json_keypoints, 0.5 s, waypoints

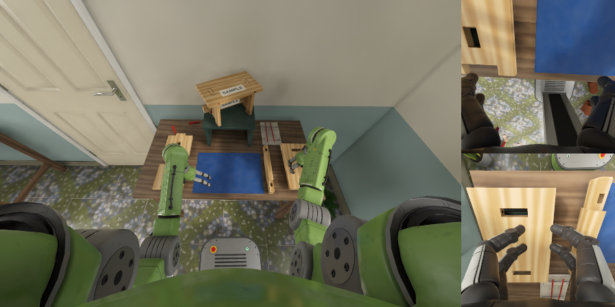R 478 -361 115, 0 0 -100, 0 100 0, 40, tips 18 -28 147, 18 28 147, -18 28 147, -18 -28 147. L 412 197 110, 0 0 -100, 0 -100 0, 126, tips 18 96 131, 18 -96 132, -18 -96 132, -18 96 132. Base. Camera 103 -2 833, 55 -1 -83, -1 -100 0
{"right": {"points": [478.2, -361.1, 235.5, 477.9, -391.1, 115.4, 477.9, -331.0, 115.5], "thumb": [18.4, -28.0, 146.8], "index": [18.4, 28.0, 146.8], "middle": [-18.4, 28.0, 146.8], "ring": [-18.4, -28.1, 146.8]}, "left": {"points": [411.7, 196.5, 229.6, 411.5, 123.7, 109.4, 411.7, 269.8, 109.7], "thumb": [18.4, 95.5, 131.3], "index": [18.4, -96.4, 132.5], "middle": [-18.4, -96.4, 132.5], "ring": [-18.4, 96.4, 132.4]}, "base": [0.0, 0.0, 0.000]}

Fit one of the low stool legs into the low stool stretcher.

{"right": {"points": [478.0, -359.7, 236.1, 477.7, -389.7, 116.1, 477.7, -329.7, 116.1], "index": [18.4, 28.2, 146.9], "middle": [-18.4, 28.2, 146.9], "ring": [-18.4, -28.3, 147.0]}, "left": {"points": [411.6, 198.1, 229.3, 411.4, 125.2, 109.2, 411.5, 271.3, 109.3], "index": [18.4, -96.8, 132.7], "middle": [-18.4, -96.8, 132.7], "ring": [-18.4, 96.8, 132.7]}, "base": [53.8, 111.3, -0.021]}
